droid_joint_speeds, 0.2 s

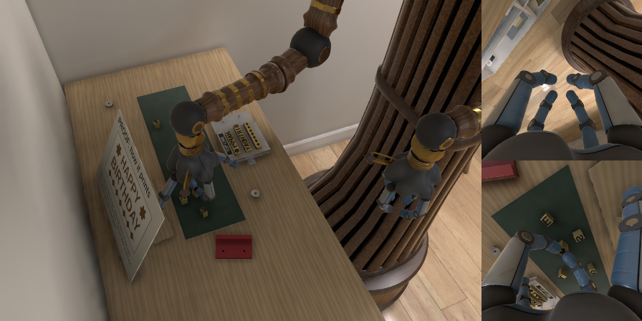R joints -29 19 12 79 -4 -98 93, 640 -36 855, 0 0 -100, 25 -97 0, 11, tips 0 -15 163, 135 0 167, 0 16 163, -133 0 167. L joints -5 -50 1 138 1 -87 94, 177 241 874, 0 0 -100, -1 -100 0, 34, tips 0 27 179, 27 0 179, 0 -27 178, -27 0 179. Torso joints 557. Base. Camera 826 638 1844, -27 -57 -78, -91 42 0

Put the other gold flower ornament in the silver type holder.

[0.09, -0.19, -0.07, 0.54, 0.05, -0.36, -0.57, 1.00, 0.000, 0.000, 0.000, -0.024, 0.000, 0.013, 0.000, 0.000, 0.000, 0.024, 0.000, 0.015, 0.00, 0.00, 0.00, 0.00, 0.00, 0.00, 0.00, 0.82, 0.000, 0.000, 0.000, 0.000, 0.000, 0.000, 0.000, 0.000, 0.000, 0.000, 0.000, 0.000, 0.000, 0.000, 0.000, 0.00]
